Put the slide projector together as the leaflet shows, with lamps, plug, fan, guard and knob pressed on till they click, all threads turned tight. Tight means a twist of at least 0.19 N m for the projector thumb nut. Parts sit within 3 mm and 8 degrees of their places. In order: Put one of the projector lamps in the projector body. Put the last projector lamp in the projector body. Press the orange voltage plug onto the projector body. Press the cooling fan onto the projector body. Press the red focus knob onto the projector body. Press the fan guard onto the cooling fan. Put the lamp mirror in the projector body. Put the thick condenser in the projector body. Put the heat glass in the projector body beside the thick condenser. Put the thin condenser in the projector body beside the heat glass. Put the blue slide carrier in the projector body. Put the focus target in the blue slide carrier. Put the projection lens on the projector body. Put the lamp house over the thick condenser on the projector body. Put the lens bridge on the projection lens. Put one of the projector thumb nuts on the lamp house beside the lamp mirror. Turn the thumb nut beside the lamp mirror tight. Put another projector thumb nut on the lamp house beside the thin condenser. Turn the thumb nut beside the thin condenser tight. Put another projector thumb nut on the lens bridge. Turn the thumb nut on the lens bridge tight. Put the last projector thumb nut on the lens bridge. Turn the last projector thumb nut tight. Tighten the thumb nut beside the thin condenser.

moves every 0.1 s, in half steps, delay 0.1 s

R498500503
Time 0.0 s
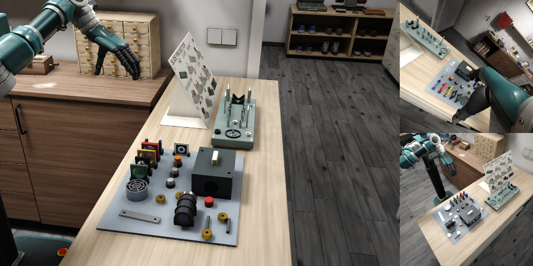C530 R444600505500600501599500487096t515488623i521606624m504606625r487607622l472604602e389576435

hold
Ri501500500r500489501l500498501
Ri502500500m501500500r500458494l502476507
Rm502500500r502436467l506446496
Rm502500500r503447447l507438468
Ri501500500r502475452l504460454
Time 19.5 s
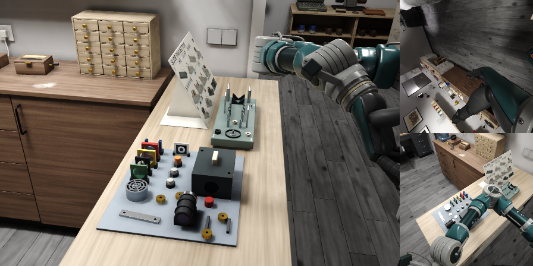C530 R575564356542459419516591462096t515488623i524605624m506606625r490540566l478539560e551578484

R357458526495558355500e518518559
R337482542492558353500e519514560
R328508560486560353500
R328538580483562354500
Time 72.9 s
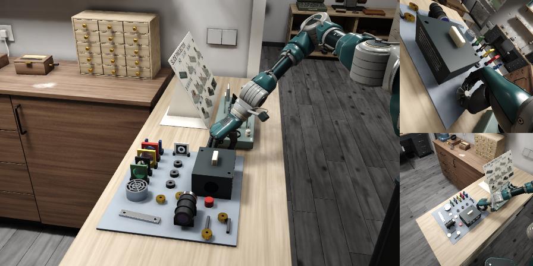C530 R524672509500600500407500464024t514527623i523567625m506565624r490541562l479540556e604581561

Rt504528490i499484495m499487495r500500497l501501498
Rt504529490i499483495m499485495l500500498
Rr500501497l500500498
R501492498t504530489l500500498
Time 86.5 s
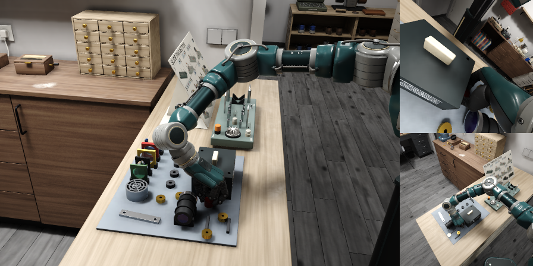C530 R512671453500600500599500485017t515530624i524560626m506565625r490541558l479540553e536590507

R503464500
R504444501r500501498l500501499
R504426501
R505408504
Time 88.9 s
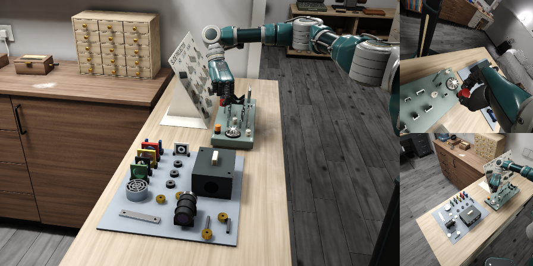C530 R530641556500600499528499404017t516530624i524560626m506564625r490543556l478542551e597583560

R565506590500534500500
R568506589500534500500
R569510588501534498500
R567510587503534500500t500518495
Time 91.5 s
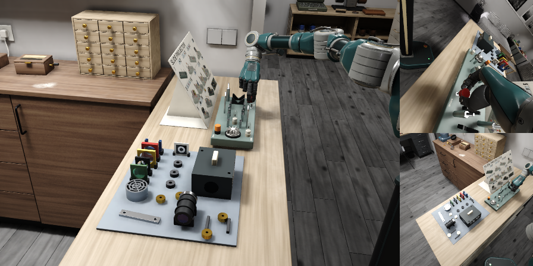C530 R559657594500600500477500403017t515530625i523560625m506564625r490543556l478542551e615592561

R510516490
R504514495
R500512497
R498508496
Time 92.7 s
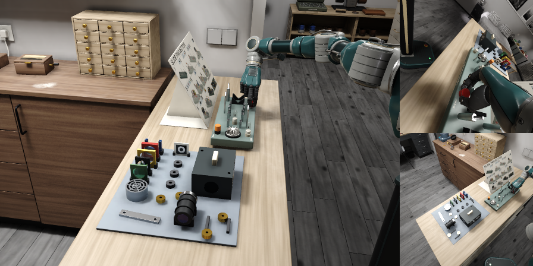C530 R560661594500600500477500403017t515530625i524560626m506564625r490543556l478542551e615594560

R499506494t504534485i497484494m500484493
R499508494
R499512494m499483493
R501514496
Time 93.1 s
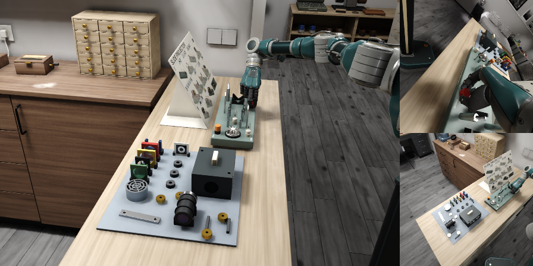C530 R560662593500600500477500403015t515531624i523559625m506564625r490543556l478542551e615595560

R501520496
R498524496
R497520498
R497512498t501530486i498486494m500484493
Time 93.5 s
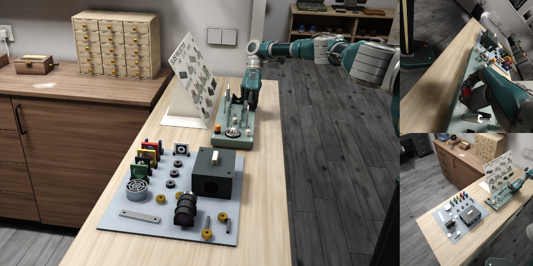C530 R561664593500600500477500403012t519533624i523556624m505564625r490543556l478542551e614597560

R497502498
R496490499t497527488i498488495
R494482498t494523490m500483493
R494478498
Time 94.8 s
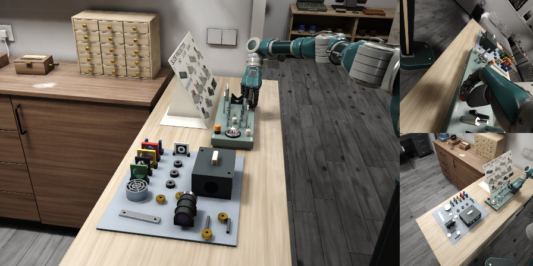C530 R561662593500600500477500403001t523546620i524560625m506563625r490541560l479540554e615595560

Rt490472505i500511500m501510500l500499503
Rt491481501m501504500r500500502l500500502
R499498494t497494500r500500501
Rt501502500m500499500
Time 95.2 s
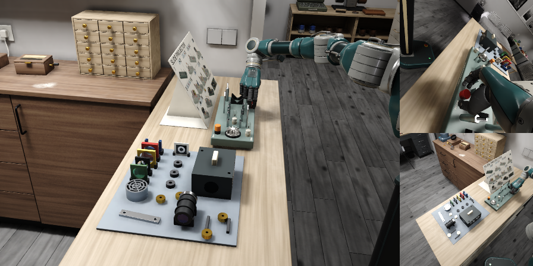C530 R560662593500600500477500403039t513518624i524571625m507572625r490540565l478539558e615595560

Rt502505500l501500501
R504498495
hold
Rl500500501
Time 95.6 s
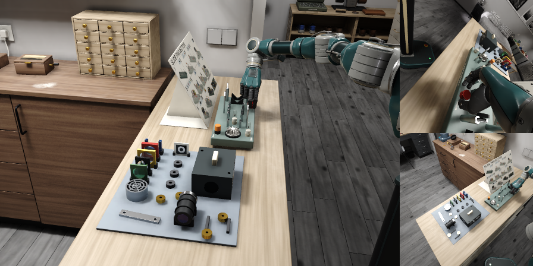C530 R561662593500600500477500403034t515522624i524571625m507571625r490540566l479539559e616595560

hold
hold
R499476494
R499452494t500497500i500504500m500503500
R499430492500502500500t500491500i500509500m500509500e502464507
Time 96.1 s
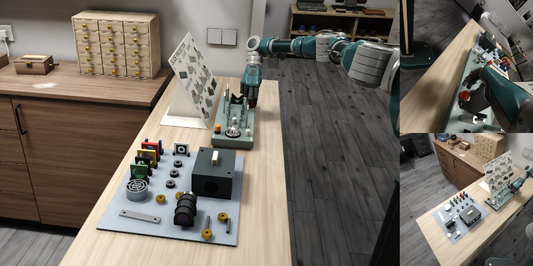C530 R560655593500600500477500403037t515521624i524573625m507573625r490540566l479539560e617593561

R489420484t500486500i500514500m500514500
R466428462500508500500t500483500i500517500m500517500
R442448441498514499500i500512500
R427470427498518499500
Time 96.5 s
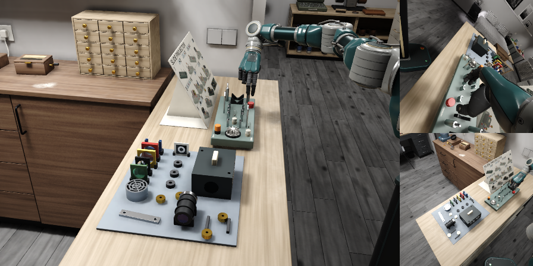C530 R554643586500600500471500404069t514505624i524590625m507589625r490540566l479539560e620586561

R420488421500518500500
R419496418499518502500e483500499
R421496419499518502500
R422496418499518502500
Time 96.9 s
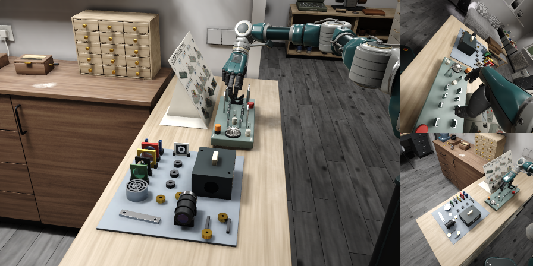C530 R535641568501600500457500410074t514502624i524591625m507591625r490540566l479539560e617585561

R422496418499518502500
R423498416500520500500
R424500414500520500500
R427500414500518503500
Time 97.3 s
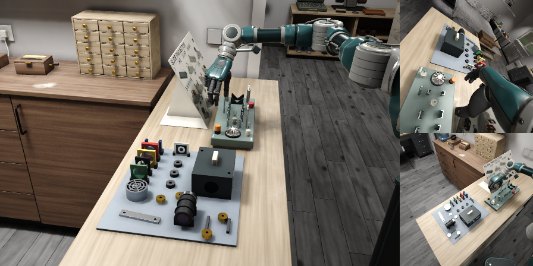C530 R520641553501600500446500416074t514502624i524591625m507591625r490540566l479539560e609584561

R427500414500518503500
R430502414500518500500
R432504411500518500500
R434504409499520502500
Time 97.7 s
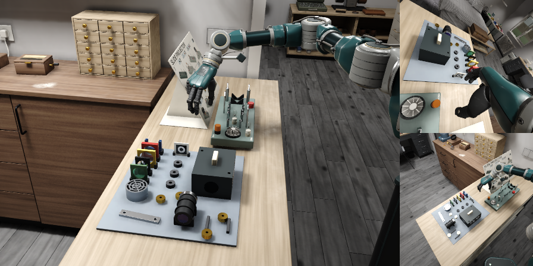C530 R505642535501600500435501424074t514502624i524591625m507591625r490540566l479539560e598582560

R436504409499520502500
R438506407500518503500
R440508407502518501500
R443510406500518500500
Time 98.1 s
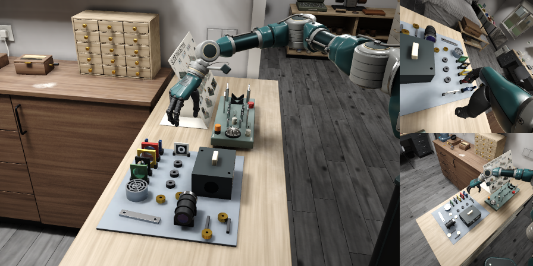C530 R491644515500600500425500434074t514502624i524591625m507591625r490540566l479539560e584580556

R445510405499518502500
R447510401499518502500
R450510401500518500500
R451512402500518500500
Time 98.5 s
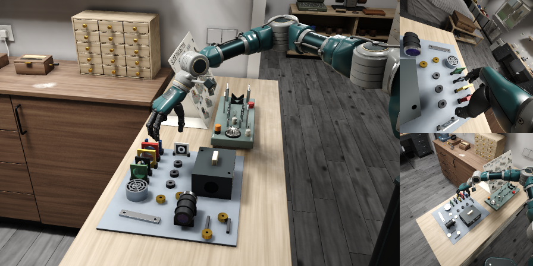C530 R478646495501600500417500444074t514502624i524591625m507591625r490540566l479539560e568581547

R451512402500520500500
R451512402500520503500
R453512404500518503500
R457518412500516500500e435514430
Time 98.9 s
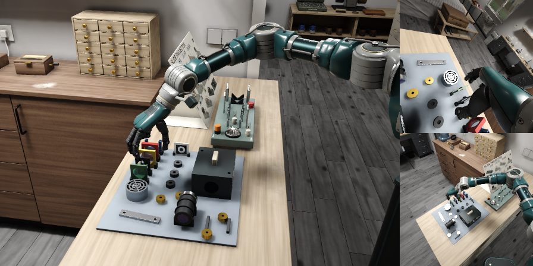C530 R466650471500600500410500457074t514502624i524591625m507591625r490540566l479539560e553585535

R461524422500514500500e445508433
R474532448500510503500
R491540473500506503500
R500536493
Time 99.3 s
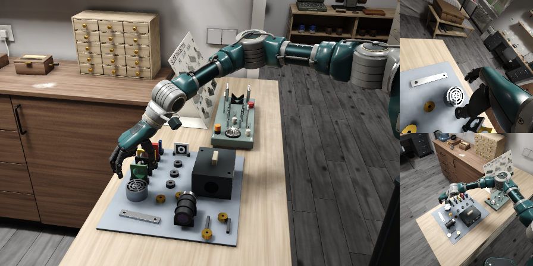C530 R461658462500600500407500463074t514502624i524591625m507591625r490540566l479539560e544587524

R501522498
R503512500
R502504497500500500500
hold
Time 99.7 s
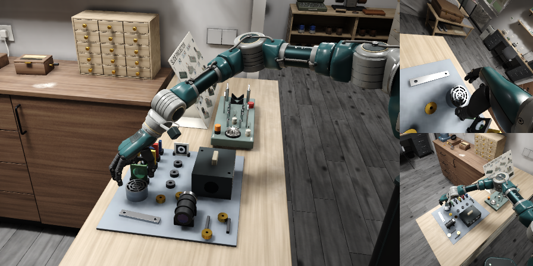C530 R460661462500600500407500464074t514502624i524591625m507591625r490540566l479539560e543588523

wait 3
R504498501
R505498504
R505498504
R505498504
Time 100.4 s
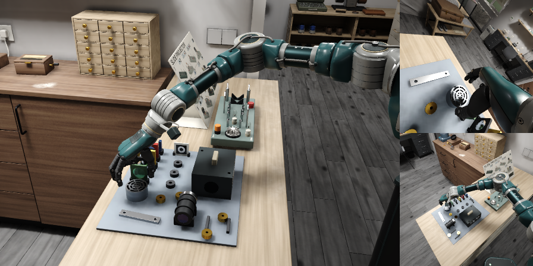C530 R460661462500600500407500464074t514502624i524591625m507591625r490540566l479539560e544588523

hold
hold
hold
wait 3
R505510496
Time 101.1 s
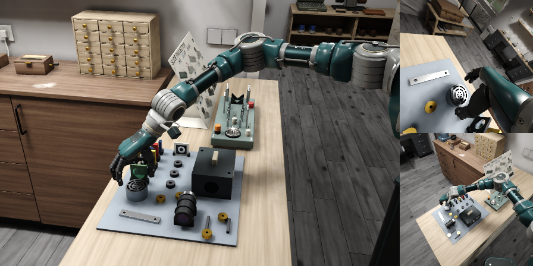C530 R460661463500600500407500464074t514502624i524591625m507591625r490540566l479539560e544588523

R508524496
R508532496
R504530498
R504520498
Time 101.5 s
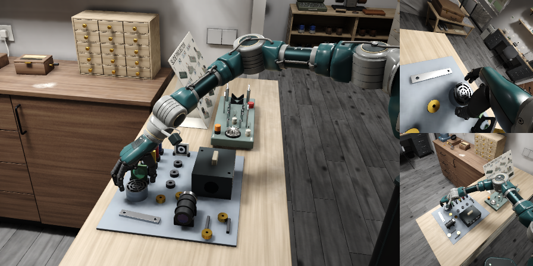C530 R461667462500600500407500463074t514502624i524591625m507591625r490540566l479539560e543590522

R503512500
R503504500
hold
hold
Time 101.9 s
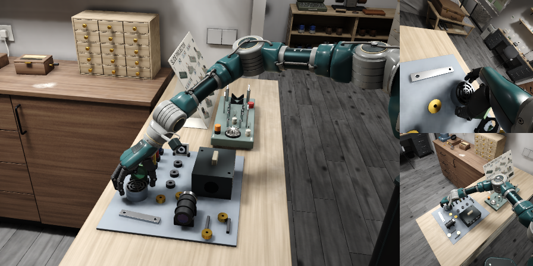C530 R461669462500600500407500463074t514502624i524591625m507591625r490540566l479539560e543591521

Rt501506500i500495500m500495500
hold
Ri500495500m500495500
Rt500505500i500495500m500495500
Rt500505500i500495500m500495500
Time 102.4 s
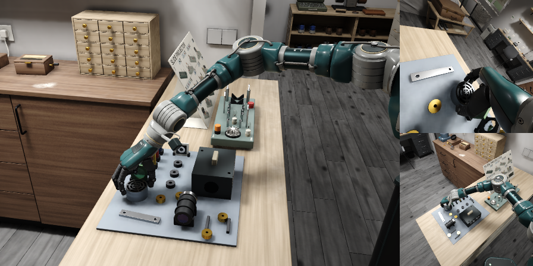C530 R461669462500600500407500463062t515508624i524585625m507586625r490540566l479539560e543591521

Rt500505500i500495500m500495500
Rt499500500i500495500m500500501
Rt500504500i500498500m500499500
Rt500511500i500496500m500496500r500501498l500500498
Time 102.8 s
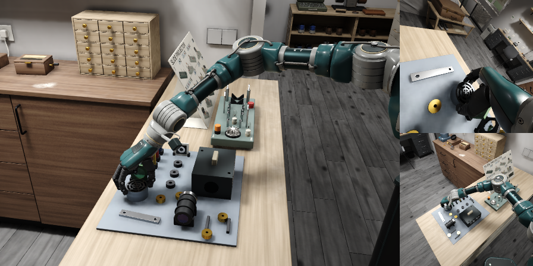C530 R461669462500600500407500463058t515509624i524582625m507583625r490540566l479539560e543591521

Rt502519498i499493499m500492498r500500497l501500497
hold
Rt501518498i499491499m500490498r500500497l501501497
Ri499490500r500500497
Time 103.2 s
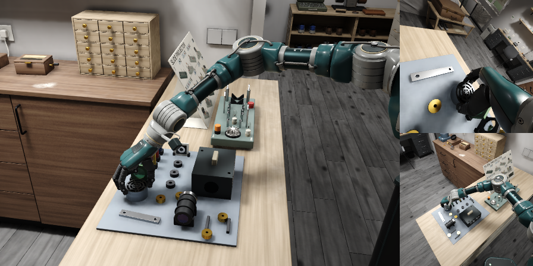C530 R461669462500600500407500464055t515512624i524582625m507583625r490540563l479540557e543591521

Rl500500498
Rr500500497l500500498
R506492499
R506478499t501518498r500501497l500501498
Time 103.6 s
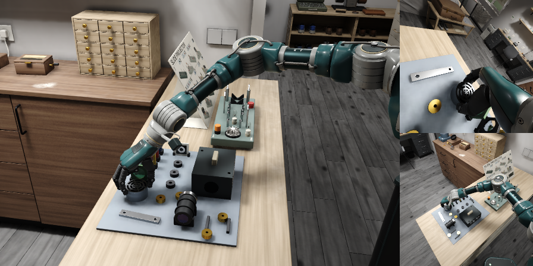C530 R461668462500600500407500464055t515512624i524582626m507583625r490540559l479540554e543590522

R503456500
R503438500i499491499r500501498l500501498
R511426509500496500500
R521418526500492500500
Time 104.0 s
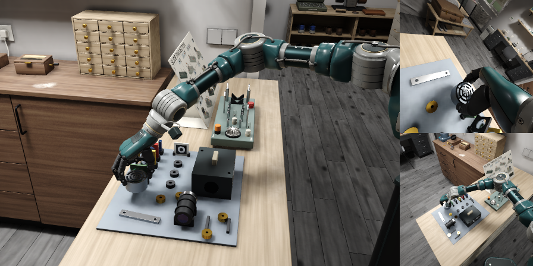C530 R462657463500600500407500463055t515512625i524581626m507583625r490541557l478541552e545587525

R534428548500484500500r500501499l500501499
R548454572500478500500
R557476587500474500500
R559486591500470500500r499502499
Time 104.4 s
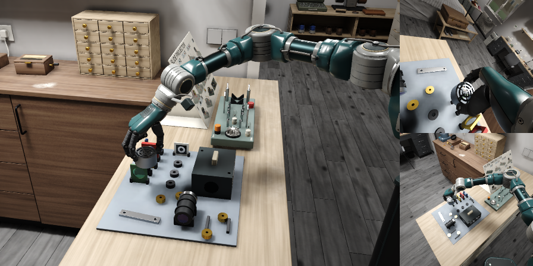C530 R472646479500600500415500447055t515512625i524581626m507583625r490542556l478542551e556583538

R559490588500470500500
R563492586500470500500
R566492585500470500500
R570494583501470498500
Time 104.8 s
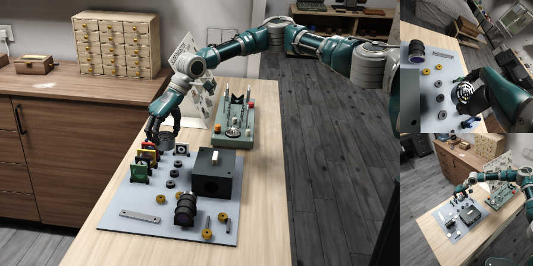C530 R483644495499600500427499431055t515512625i524581626m507583625r490543556l478542551e571579550

R574496582501470498500e569506538
R576496578500470500500
R580498574498470499500
R584500572501470498500
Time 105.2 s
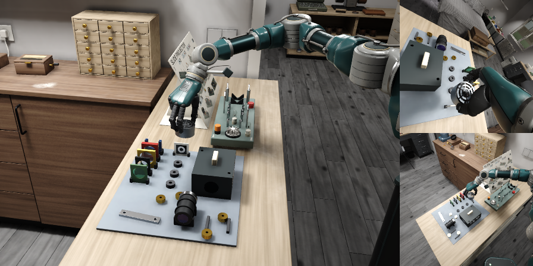C530 R501643514499600500446499416055t515512625i524581626m507583625r490543556l478542551e587580557

R586500566501470498500
R589502561501470498500
R592504558501470498500
R593504559501472498500e564512511
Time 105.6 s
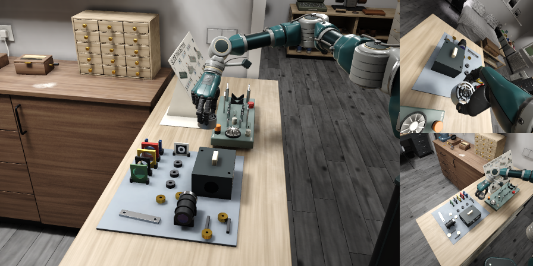C530 R520643527499600500466500406055t515512625i524581626m507583625r490543556l478542551e603580561

R589504555500472497500
R582508550500474497500
R564518539501480498500
R542532524501486498500
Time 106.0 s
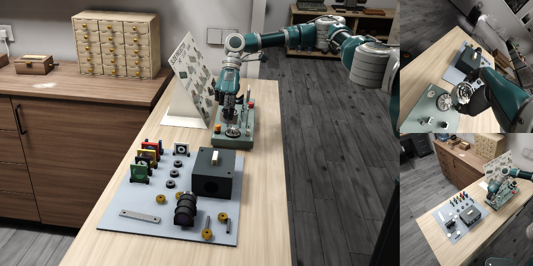C530 R535645537499600500481499402055t515512625i524581626m507583625r490543556l478542551e615582561

R521534511501492498500
R508526503
R501516498
R501508496
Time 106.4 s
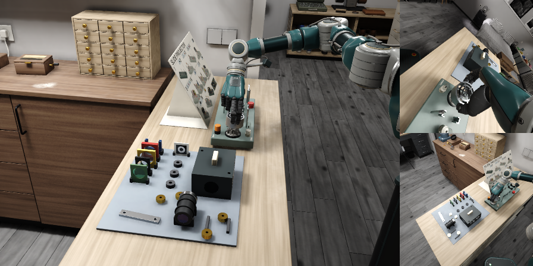C530 R537651539500600500485500401055t515512625i524581626m507583625r490543556l478542551e616584561

hold
R500500497
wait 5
R498500496
hold
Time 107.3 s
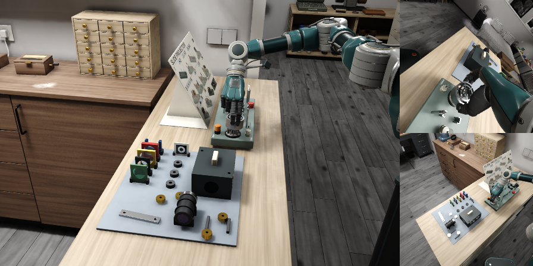C530 R537651538500600500485500401055t515512625i524581626m507583625r490543556l478542551e616584561

hold
R501498496t502518498m499491499
hold
hold
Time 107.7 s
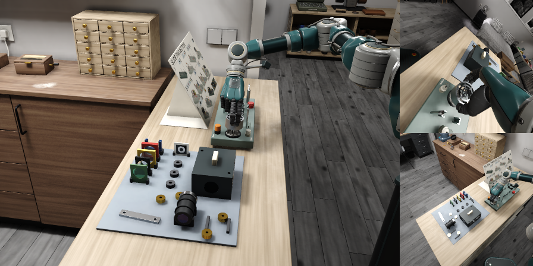C530 R537651538500600500485500401055t516512625i524581626m506583625r490543556l478542551e616584561

hold
hold
hold
R497508500t502527495i499486498m500487498r500500501
R496518502t502533492i499483497m500484497
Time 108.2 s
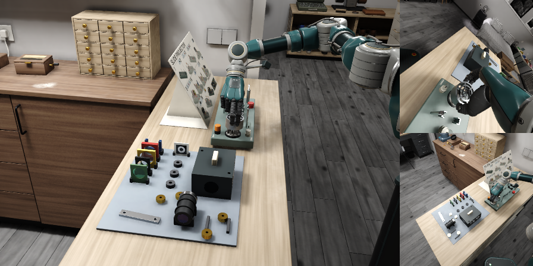C530 R537652538500600500484500401055t516512625i523581626m506582625r490543556l478542551e615584561

R497522500t502535492i499482497m500483497
R500522497m500483496
R500520497i498482497r500500499
R501520498
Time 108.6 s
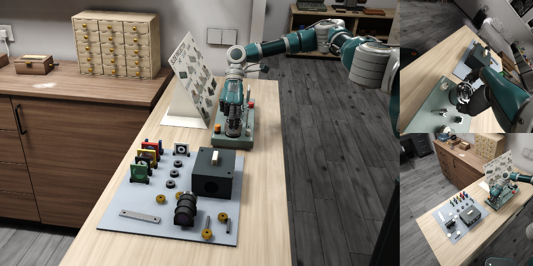C530 R536657539500600500485500401054t515512625i524581625m506582626r490543556l478542551e614585561

R501516498
R500514497
R500508497
hold
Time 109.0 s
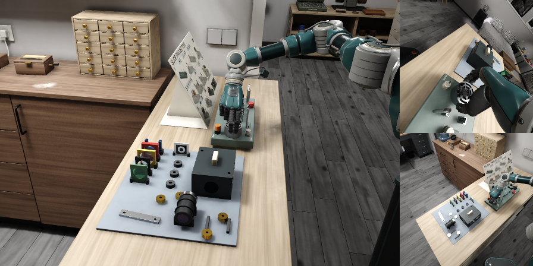C530 R536660539500600500485500401054t516512625i524581625m506582626r490543556l478542551e613586561

hold
R501508498
R501516498
R501520498
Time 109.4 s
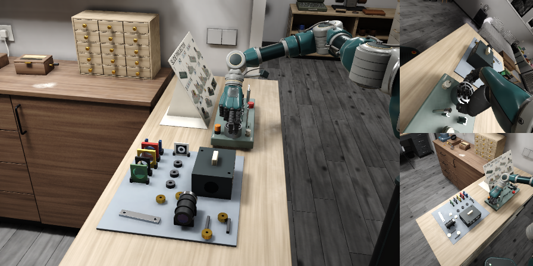C530 R536660539499600500484500401054t515512625i524580625m506582625r490543556l478542551e613587561

R501526498
hold
hold
R500504500
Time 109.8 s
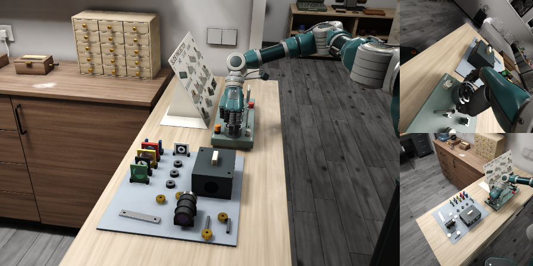C530 R537661539499600499484499401054t516512625i524580625m506581625r490543556l478542551e613587561

R500494500
R498488499
R500484497
R500484497
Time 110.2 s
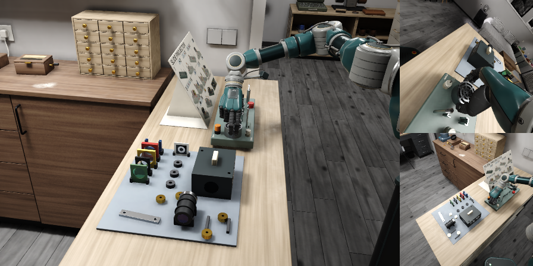C530 R537661539500600500485500401054t517512625i524581625m506582626r490543556l478542551e613587561

R500484497
hold
Rm500482495
Rt500526495i499486498m500486497
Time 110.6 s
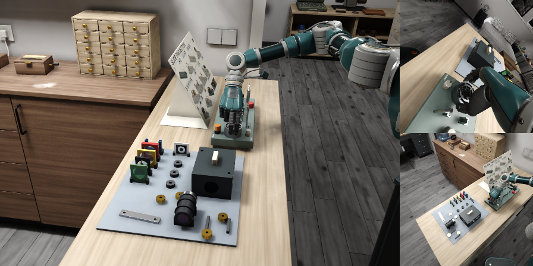C530 R536660539500600500485500401054t517513625i524581625m506582626r490543556l478542551e613586561

R500490497t500509499i500495500m500495499
R500492497t500499500i500501500m500501500
Rt500499500i500501500m500501500
R501496498t499499500i499502500m500502500
